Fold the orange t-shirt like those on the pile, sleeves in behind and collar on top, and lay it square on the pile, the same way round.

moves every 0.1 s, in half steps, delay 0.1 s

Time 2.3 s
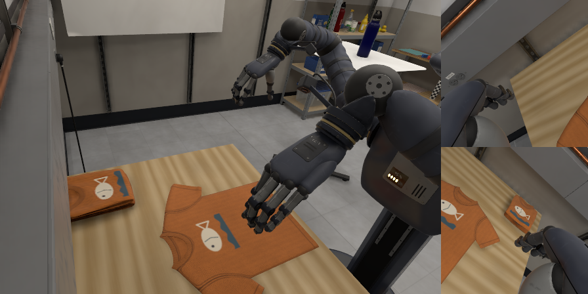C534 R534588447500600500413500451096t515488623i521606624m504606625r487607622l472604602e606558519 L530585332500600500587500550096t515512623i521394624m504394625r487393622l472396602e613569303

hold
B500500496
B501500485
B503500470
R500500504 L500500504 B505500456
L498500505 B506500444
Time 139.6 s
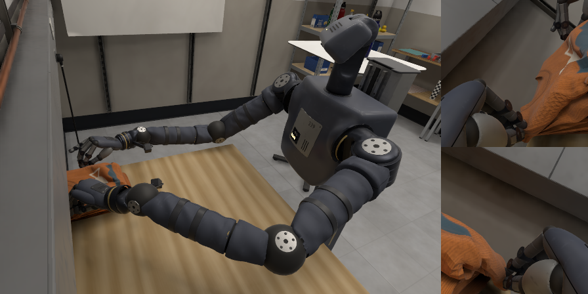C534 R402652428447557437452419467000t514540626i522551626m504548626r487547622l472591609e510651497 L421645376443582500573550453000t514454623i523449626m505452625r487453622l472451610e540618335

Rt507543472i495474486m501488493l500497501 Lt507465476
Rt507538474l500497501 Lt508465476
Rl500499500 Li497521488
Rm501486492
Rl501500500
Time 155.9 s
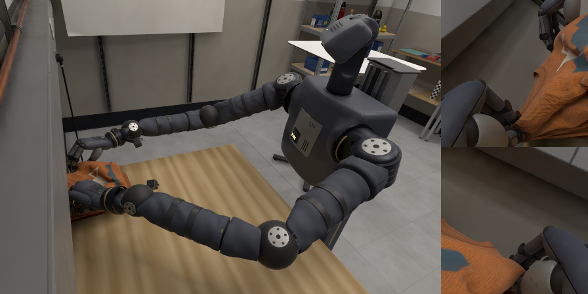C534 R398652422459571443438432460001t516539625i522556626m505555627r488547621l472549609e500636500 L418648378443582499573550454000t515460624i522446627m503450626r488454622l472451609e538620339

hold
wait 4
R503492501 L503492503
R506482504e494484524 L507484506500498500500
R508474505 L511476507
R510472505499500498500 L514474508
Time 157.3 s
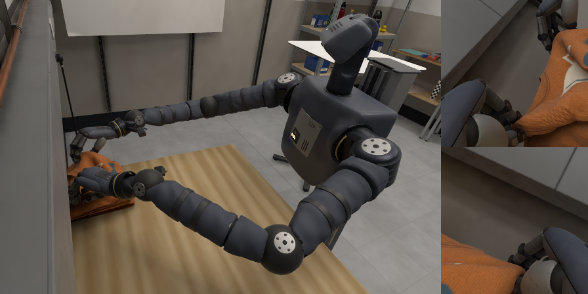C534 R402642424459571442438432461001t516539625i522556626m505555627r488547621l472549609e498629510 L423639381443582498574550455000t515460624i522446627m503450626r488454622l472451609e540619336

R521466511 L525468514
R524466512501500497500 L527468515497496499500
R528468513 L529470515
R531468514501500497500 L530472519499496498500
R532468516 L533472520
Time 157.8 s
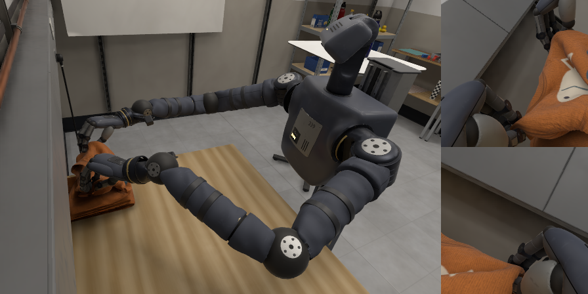C534 R408634427460572443437434460001t516539625i522556626m505555627r488547621l472549609e500628517 L430631384444583496576549457000t515460624i522446627m503450626r488454622l472451609e541618334

R534468517501500497500 L535472519499496498500
R533472515 L536476516
R522484509501498497500 L524486512
R508494504 L508496505
hold
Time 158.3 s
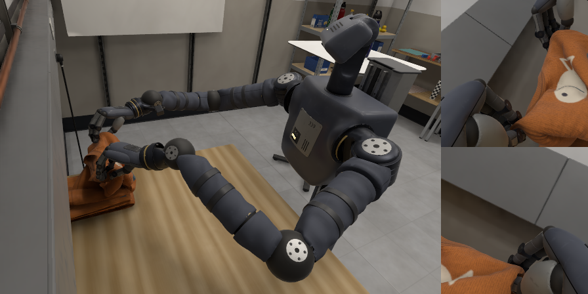C534 R416627430462573444435435459001t516539625i522556626m505555627r488547621l472549609e502628524 L438625389445583494577548459000t515460624i522446627m503450626r488454622l472451609e543618332

hold
hold
hold
hold
R501500497 L501498502
hold
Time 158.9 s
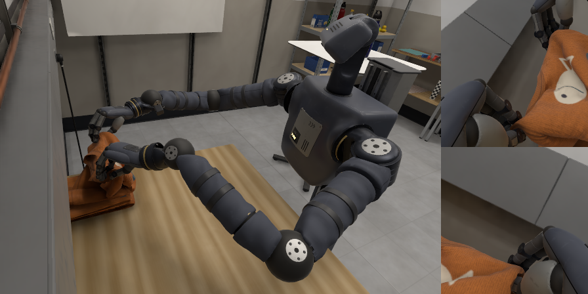C534 R416627430462574444435436459001t516539625i522556626m505555627r488547621l472549609e502628524 L438625389445583494577548458000t515460624i522446627m503450626r488454622l472451609e543618332

hold
hold
L500500500
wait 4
R503498501 L503498501500498500500
R516490509 L518492508
R532482518501500497500 L534486517499496498500
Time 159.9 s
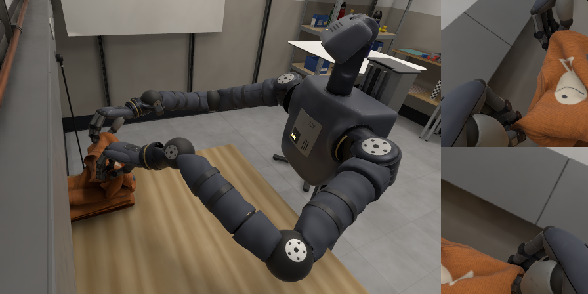C534 R416627430462574444436435459001t516539625i522556626m505555627r488547621l472549609e502628524 L438625389445583494577548459000t515460624i522446627m503450626r488454622l472451609e543618332

R543480523 L544486522499494498500e505496492
R543484524501500497500 L545490524
R543494523503500497500 L543498523499496498500
R543500523e520496537 L543504523499494498500
R544508522500500496500e523498538 L543510524499494498500
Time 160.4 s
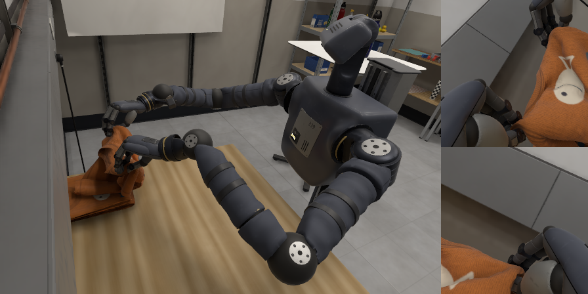C534 R426623435463575445434437458001t516539625i522556626m505555627r488547621l472549609e506629532 L449622394446584492579547461000t515460624i522446627m503451626r488454622l472451609e544618330

R544512522500500496500 L543516524499496498500
R542518521503500497500 L541520523499496498500
R537520520503500497500 L539524519499496498500
R537524518 L537526518499496498500
R535528519501498497500 L532528518499496498500
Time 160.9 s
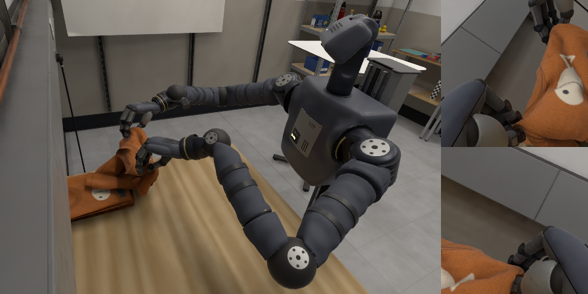C534 R437627441465577446432440458001t516539625i522556626m505555627r488547621l472549609e513629541 L460627400447584489581546465000t515460624i522446627m503451626r488454622l472451609e545622331

R532530516501498497500 L530530519499496496500
R529530515501500497500 L528530517499496496500
R526532512503500497500 L526532514499496498500
R523532511502500495500 L523532511500496500500
R519530510 L521532509499496498500e504514505
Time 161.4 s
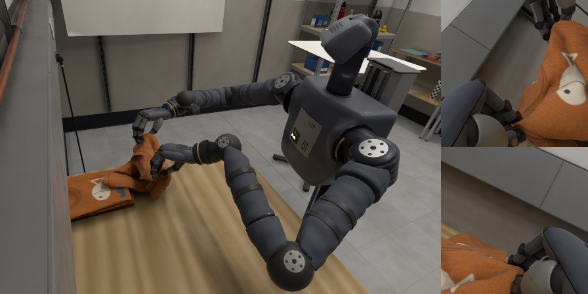C534 R446635445467578447431442457001t516539625i522556626m505555627r488547621l472549609e520631547 L468635404449585486584544468000t515460624i522446627m503451626r488454622l472451609e547628333

R519530510501500497500 L517532511499496498500e502512506
R516530509501500497500 L514530510499496498500
R514530508501500497500 L514530508
R511528507501500497500 L513528506499498498500
R510526505503500497500 L511528507499498498500
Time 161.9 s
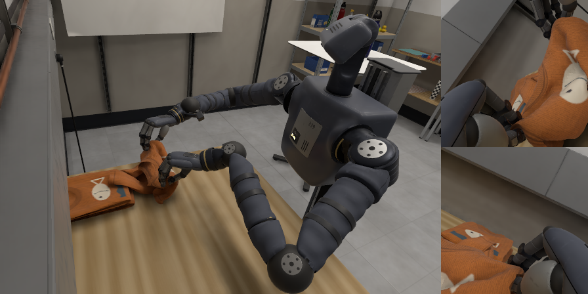C534 R450643448469579448430444456001t516539625i522556626m505555627r488547621l472549609e525633551 L472643407451586484585543470000t515460624i522446627m503450626r488454622l472451609e548632334

R510524503 L508524505
R510520503 L508520504500498500500
R505512502 L504512500
hold
hold
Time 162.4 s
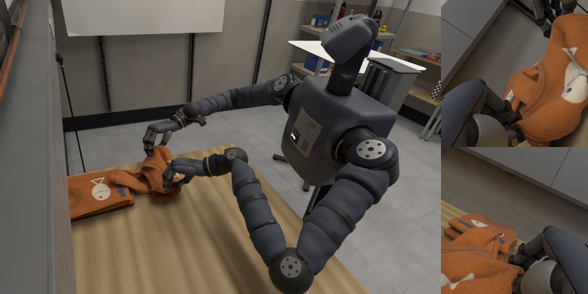C534 R452649449470580449429445456001t516539625i522556626m505555627r488547621l472549609e527635552 L475649408452586484586543471000t515460624i522446627m503450626r488454622l472451609e550636335

L500500500
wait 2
R502484499503494503500 L500484500497502499500
R502466499505490509500 L502468499495504498500
R502454499507488512500 L503456501495506498500
R504454499507486512500 L504452500495506498500
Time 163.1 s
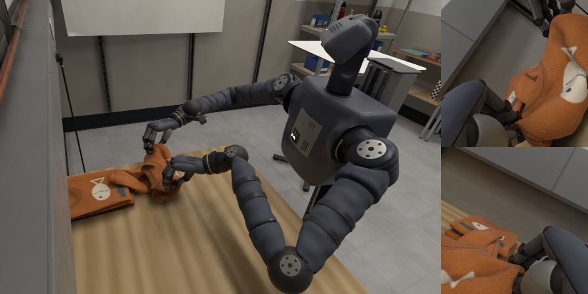C534 R452646449470581449432444452001t516539625i522556626m505555627r488547621l472549609e526632552 L475646408452586483586542469000t515460624i522446627m503451626r488454622l472451609e548634335

R505448496509486514500 L504448500493508498500e483460494
R507446495510484515500 L506446500493508498500e484456491
R509442495511482517500 L507442497493508498500
R511440496511482517500 L509440497492510496500
R512440493511480517500 L512440498492510496500
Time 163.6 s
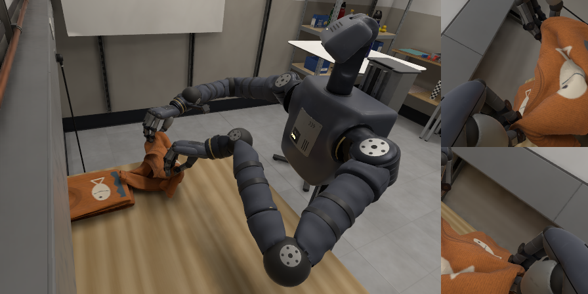C534 R454632448465580452448441439001t516539625i522556626m505555627r488547621l472549609e522621555 L476632407452586481584538461000t515460624i522446627m503451626r488454622l472451609e544624334

R514438493511480519500 L515438499492510496500
R514436493511480519500 L518438497490512497500
R519438493512478521500 L520436497490512497500
R522438490512476521500 L522436496490512497500
R524438489512476521500t505546471 L526438495490512497500
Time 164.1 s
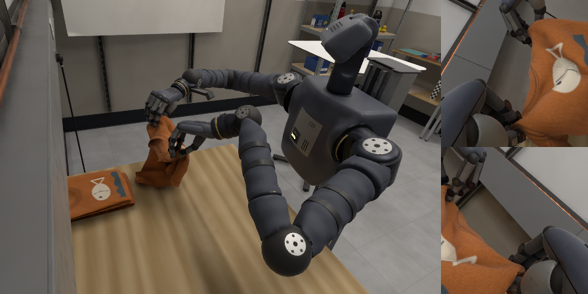C534 R458614446459579454474441423000t517540625i522556626m505554627r488547621l472549609e518611555 L481614407452585479580532449000t515460624i522446627m503451626r488454622l472451609e540611332

R527438488513478523500 L530440493490512495500
R529440487513478523500 L532440494490512495500
R531442486513476523500 L536442493490512497500e502450493
R533444486513476523500 L538444492490512497500e505452490
R537446484513478523500e482476485 L540446492490512495500
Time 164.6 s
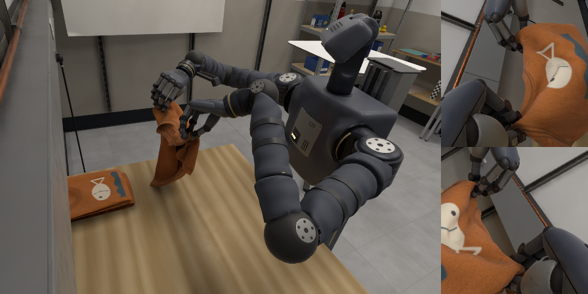C534 R464600443454576454500448415000t517540625i522556626m505554627r488547621l472549609e514608552 L488599405452585476575525438000t515460624i522446627m503451626r488454622l472451609e540601331

R539448483515478522500 L543448490490512495500
R541452485514476520500 L546450491490512497500
R541456483512476521500 L548454491490512497500
R541458483512478521500 L548456491492512495500
R544458481512478521500 L550458490492512495500
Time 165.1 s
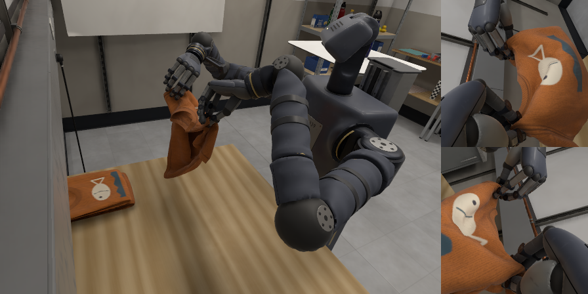C534 R474586439449571452528462412000t517540625i522557626m505554627r488547621l472549609e509602547 L500586402452584474568517428000t515460624i522446627m503451626r488454622l472451609e542589329

R546462481512480521500 L552462489490510497500e517462489
R546466481511480519500 L553464489490510497500e530452482
R544468481511480519500 L552468489492510496500e530458482
R545468483511480517500 L552470489492510496500e524464489
R543474484510482515500 L550474490492510496500e529466485
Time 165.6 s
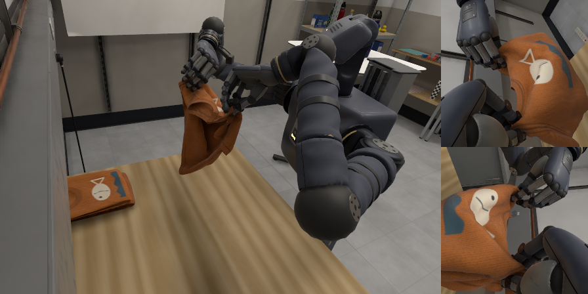C534 R486576433445566450550479416000t518540625i522557626m505553627r488547621l472549609e503596539 L513576400451583472560509421000t516460624i522446627m503451626r488454622l472451609e548578326

R541476483510484515500 L548476491492508496500e535460485
R541480483510486515500 L545478490493508498500e531470486
R537482484507486514500 L543480490495508498500e524478491
R533484486507486512500 L540484492495506498500e526478490
R528486490506488511500 L534486494495506498500e534474487
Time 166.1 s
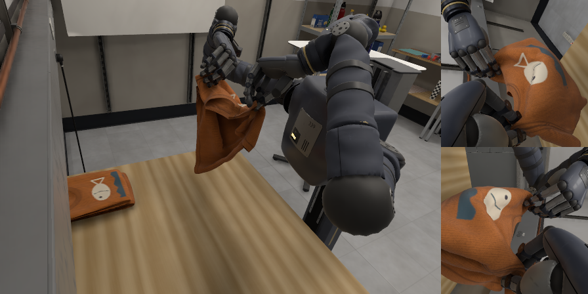C534 R497570429443563447564494424000t518540625i522557626m505553627r488547621l472549609e499588532 L526570397450582471554503416000t516460624i522446627m503451626r488454622l472451609e555570322

R519492493 L520492497e524484491
hold
L500500500
hold
L500500500
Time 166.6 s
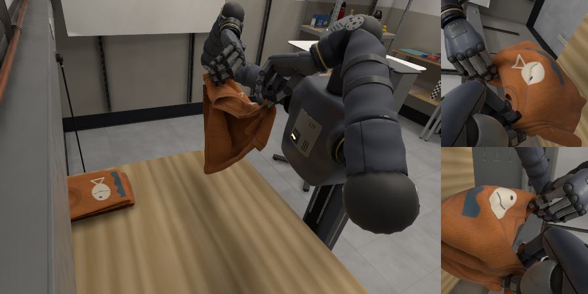C534 R501568427443562446568499427000t518540625i522557626m505553627r488547621l472549609e498586529 L531568396450582471552501414000t516460624i522446627m503451626r488454622l472451609e560567320

hold
hold
L499502498
hold
hold
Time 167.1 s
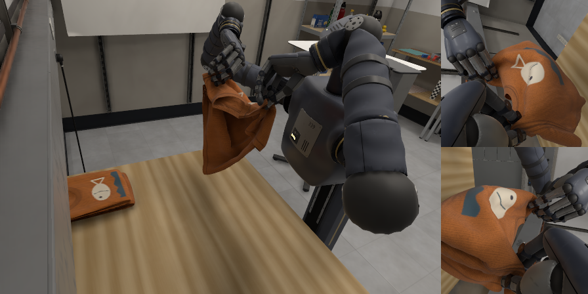C534 R501568427443562446568499427000t518540625i522557626m505553627r488547621l472549609e498586529 L531568396451582470552500414000t516460624i522446627m503451626r488454622l472451609e560567320

R501500502501500502500
hold
hold
hold
hold
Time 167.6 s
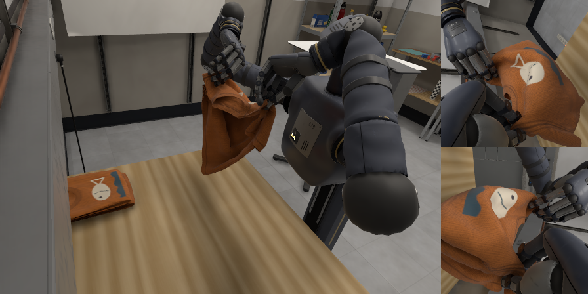C534 R501568427442561446568500427000t518540625i522557626m505553627r488547621l472549609e498586529 L531568395450582470552500414000t516460624i522446627m503451626r488454622l472451609e560567320

hold
hold
hold
hold
hold
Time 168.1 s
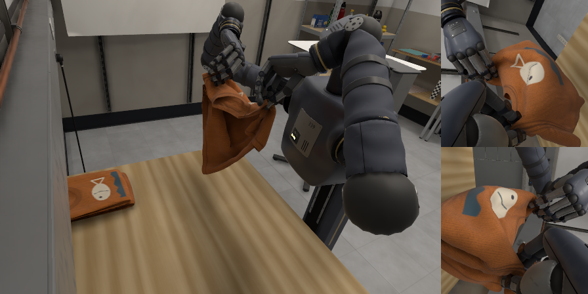C534 R501568427442561446568500427000t518540625i522557626m505553627r488547621l472549609e498586529 L531568395450582470552500414000t516460624i522446627m503451626r488454622l472451609e560567320

hold
hold
hold
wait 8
B498500498
B488500486
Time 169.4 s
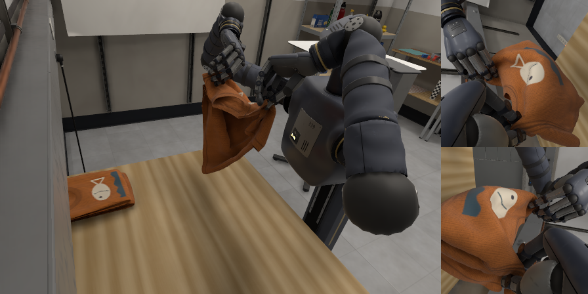C534 R501568427442561446568500427000t518540625i522557627m505553627r488547621l472549609e498586529 L531568395450582470552500414000t516460624i522446627m503451626r488454622l472451609e560567320

B474501468
R508496505 L507496506 B460502449
R512494510 Lt506458474 B452503440
B450503438
L502500499 B454502443
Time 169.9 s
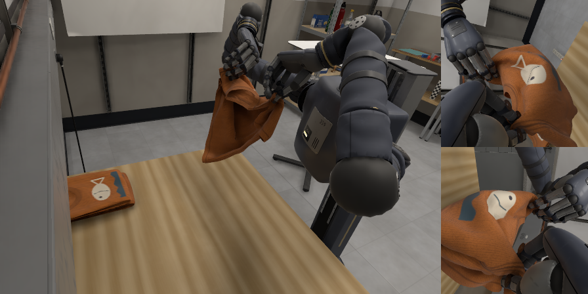C534 R514568445436562454558500419000t518540625i522557626m505553626r488547621l472549609e525586545 L539568409447582477540500408000t516460624i522446627m503451626r488454622l472451609e559567330

B463502455
B476501471
L495502498
R492502496 L492502496
hold
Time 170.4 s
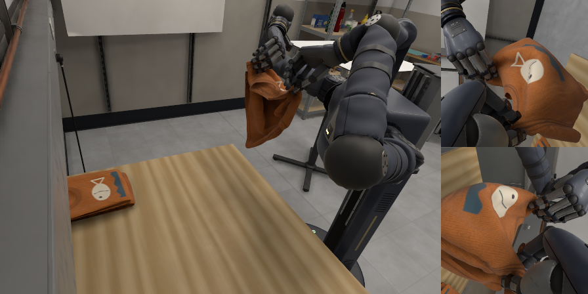C534 R533568461430561464546500411000t518540625i522557626m505553626r488547621l472549609e556586559 L553568422444581485527500404000t516459624i522446627m503451626r488454622l472451609e559567341

hold
hold
hold
hold
hold
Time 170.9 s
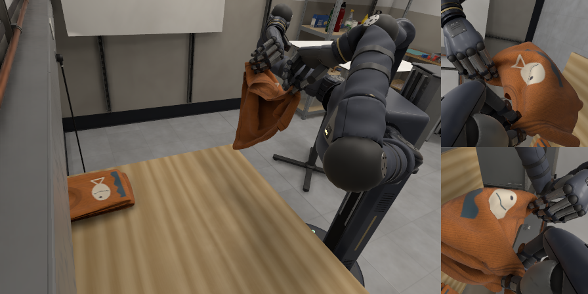C534 R531568460430561463546500411000t518540625i522557626m505553626r488547621l472549609e555586558 L551568421444582485527500404000t516459624i522446627m503451626r488454622l472451609e559567341

hold
hold
hold
hold
R497516499 L495516498
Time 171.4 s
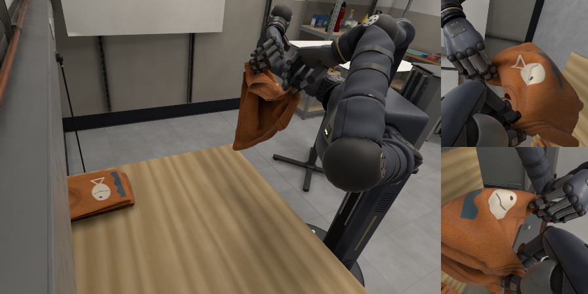C534 R531568460430561464546500411000t518540625i522557626m505553626r488547621l472549609e555586558 L551568421444582485527500404000t516459624i522446627m503451626r488454622l472451609e559567341

R493532498 L492532496
R490544495 L490542495
R488546496 L488546496
R487550494502500499500 L485550495499498498500
R483554494 L485554493
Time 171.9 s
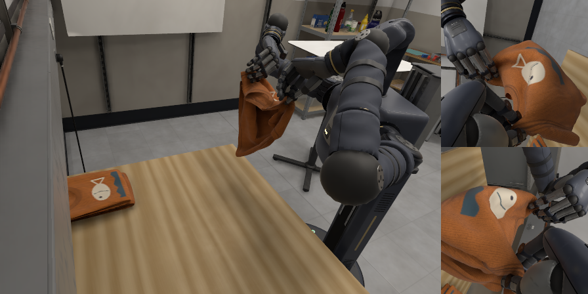C534 R529576459430562463546500411000t518540625i522557626m505553626r488547621l472549609e556591560 L549576420444582485527500404000t516459624i522446627m503451626r488454622l472451609e559573338

R479556491501502497500 L479556491
R477558489 L476558488
R471556485502500499500 L470558483498498501500
R466558483 L465558481497496499500
R460556479504500499500e489526487 L459556481497496499500
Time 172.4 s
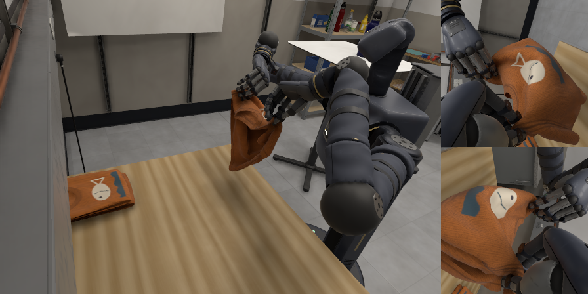C534 R523591457431563465546500411000t518540625i522557626m505553626r488547621l472549609e556600560 L543591418445582483529500404000t516459624i522446627m503451626r488454622l472451609e562585332

R455558476e487520481 L456556478497496499500e523542476
R452556473504500499500 L452556475498494501500
R452556473504500500500 L452556473498494501500
R452558473504500500500 L452558473497496499500
R450558474504500499500 L450558474497496499500
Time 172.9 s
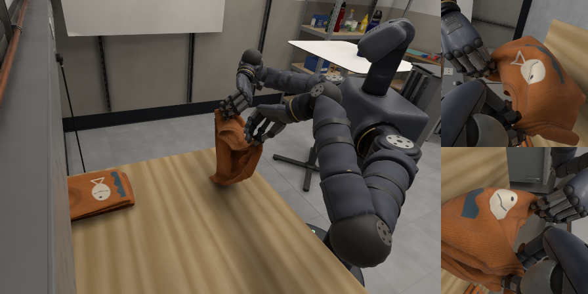C534 R511607450431565467546503411000t518540625i522557626m505553626r488547621l472549609e552606554 L531607411447582479533497406000t516459624i522446627m503451626r488454622l472451609e568596326

R452558473504500499500 L450560476496494500500
R452558475504502500500 L450560476496494500500
R455558476506502500500 L453558477497494499500
R455558476506500498500 L455558476497494499500
R454556474504500499500 L455558476496494500500
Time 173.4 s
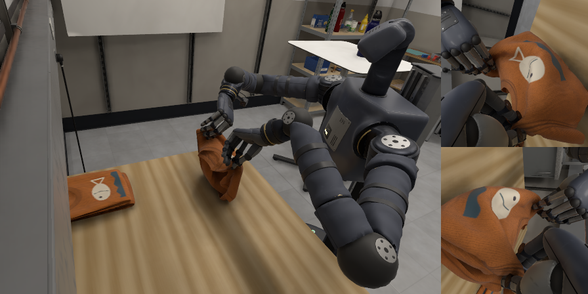C534 R498623444432567470545506411000t518540625i522557626m505553626r488547621l472549609e548613546 L518622405449582474538494408000t516459624i522446627m503451626r488454622l472451609e573605323

R455558476504500499500 L455558476
R456554478504500500500 L456554478497496499500
R457552477504500500500 L456552478497494499500
R459550477504500500500 L459550481496496500500
R460548479504500500500 L461548481496496500500
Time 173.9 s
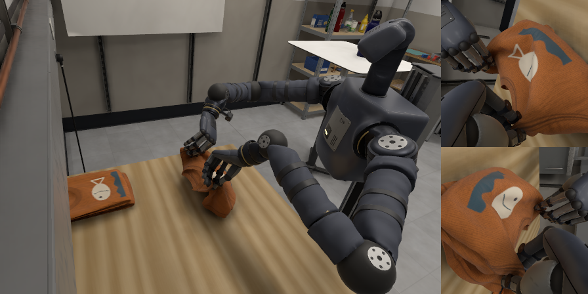C534 R486638437433569472546509411000t518540625i522557626m505553626r488547621l472549609e544619536 L505637398452582469542491410000t516459624i522446627m503451626r488454622l472451609e574611323

R463546482504502500500 L463546482497496499500
R468544484504502500500e493506469 L467546485497496499500e495510504
R474542486e495508474 L474544486
R478540487e497512475 L477540489
R481540490 L482538492
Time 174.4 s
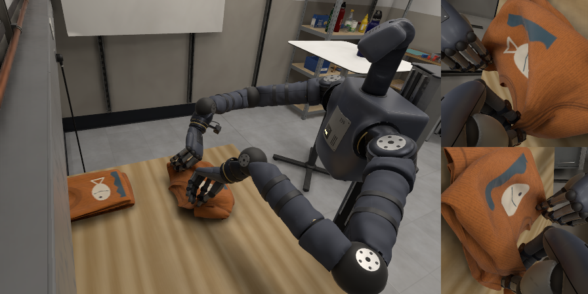C534 R476650432433570475545512412000t518540625i522557626m505553626r488547621l472549609e542622527 L496650394454581465545488412000t516459624i522446627m503451626r488454622l472451609e573615325

R485532493500500500500 L486532492
R492520496 L492520495
hold
R500500500
hold
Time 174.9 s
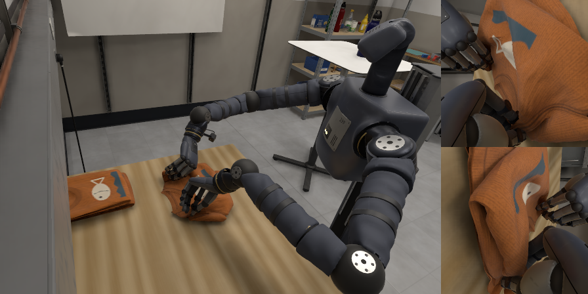C534 R473657431433570475545512412000t518540625i522557626m505553626r488547621l472549609e542625523 L493657392453581465545488412000t516459624i522446627m503451626r488454622l472451609e574617325

hold
hold
hold
R498502501
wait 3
R500500500t503541476i498476488m500488493r499502501l499503501
R500498500t500517492i499493496m499503498r499513502l497512502
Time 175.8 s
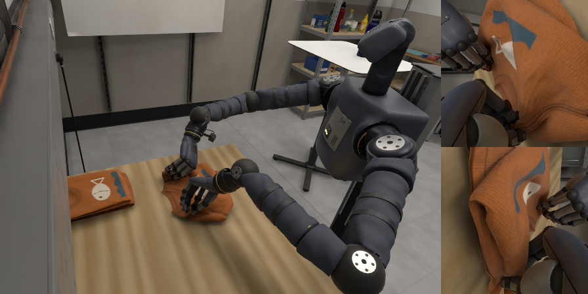C534 R473657431433570475545512412000t518540625i522557626m505553626r488547621l472549609e542625523 L493657392453581465545488412000t516459624i522446627m503451626r488454622l472451609e574617325

Rt498488499i500514499m498516499r499523502l499524501
R500498500t497475500i501518499m498519500r500523500l501524500
R500496500t497471500i500521499m499518499r501514499
Rt499482500i500511500m500512500r501510499l501509499
Rt500495500m500506500l501505499
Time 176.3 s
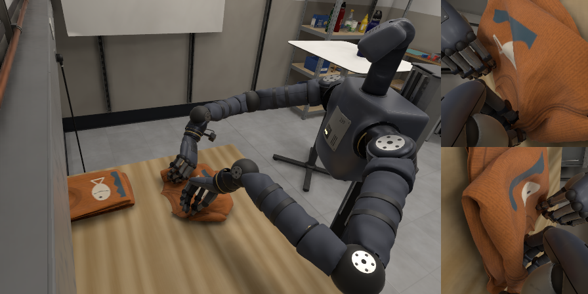C534 R473657431433570476545512412044t515517624i521577625m504574625r487573622l472576610e542624523 L493657392453581465545488412000t516459624i522446627m503451626r488454622l472451609e574617325

R500498500i500499500m500502500
R500494500499504498500
R500488500500508496500t500501500i500499500
R500486500500512494500
R499486498500512494500
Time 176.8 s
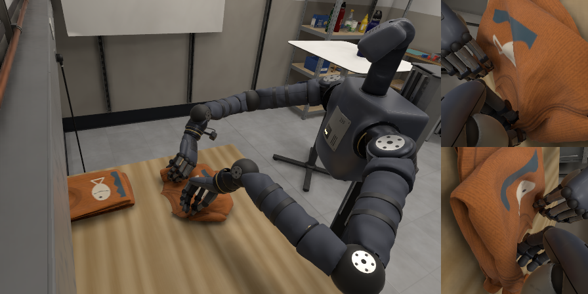C534 R473655431434571478542511410047t515515624i521578625m504578625r487578622l472580609e542623523 L493657392453581465545488412000t516459624i522446627m503451626r488454622l472451609e574617325

R499486498499514492500
R499484498497516493500
R499486498497516491500
R499486498498518490500
R497484499498520490500
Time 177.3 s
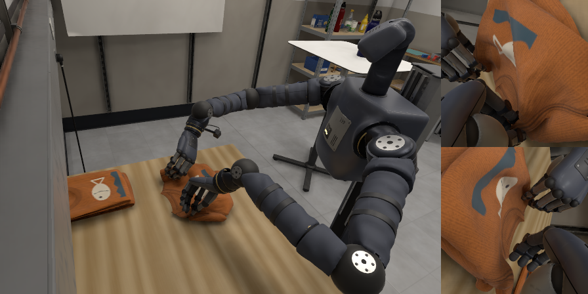C534 R473651431437576486530507405047t515516624i521578625m504578625r487578622l472580609e541621522 L493657392453581465545488412000t516459624i522446627m503451626r488454622l472451609e574617325

R499482496498520488500
R499482496495520487500
R497484497495522487500
R496486495495524487500
R498484494494524485500
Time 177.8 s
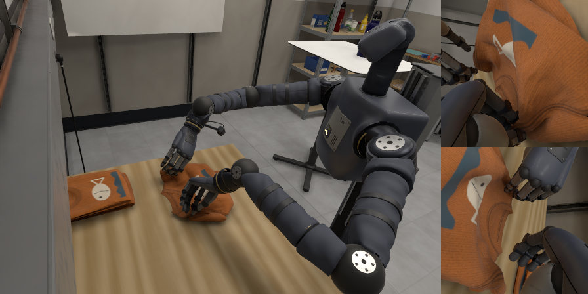C534 R472647430444583495511501401047t515516624i521578625m504578625r487578622l472580609e539618520 L493657392453581465545488412000t516459624i522446627m503451626r488454622l472451609e574617325

R498486494493524486500
R496486495493524486500e494486489
R495488493492526484500
R495488493492526484500
R497490493491526482500
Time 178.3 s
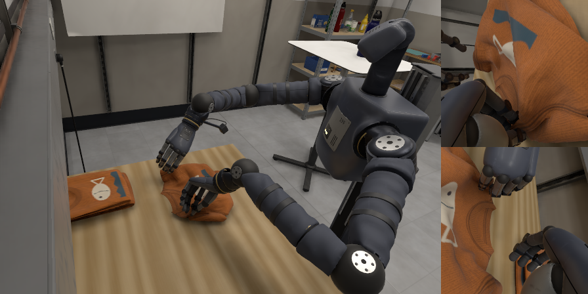C534 R472644429456590501487494401047t515516624i521578625m504578625r487578622l472580609e538615517 L493657392453581465545488412000t516459624i522446627m503451626r488454622l472451609e574617325

R495490493489528483500
R495492491489528483500
R495494491489526483500
R495494491489526483500
R497494493489526483500
